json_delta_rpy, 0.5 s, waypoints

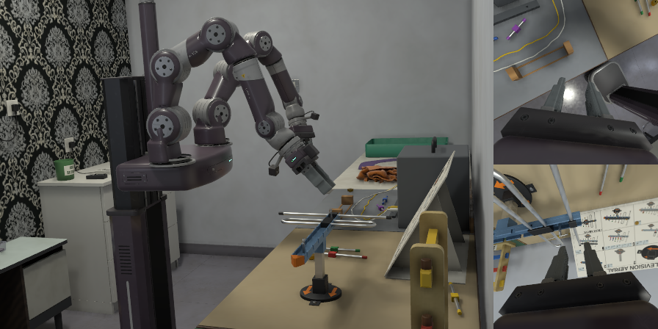R 492 -194 228, 67 -9 -74, 12 99 -1, 32. L 340 423 211, 25 -34 -91, -67 -73 9, 40. Base. Camera 685 -1685 535, -26 95 -16, 97 25 -6

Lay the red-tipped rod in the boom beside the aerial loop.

{"right": {"position": {"x": -9.2, "y": 74.4, "z": -70.5}, "rotation": {"roll": 0.2, "pitch": -0.3, "yaw": -2.6}}, "left": {"rotation": {"roll": -0.1, "pitch": 0.0, "yaw": 0.0}}, "base": {"forward": -0.1, "left": 0.2, "turn_left": 0.0}}
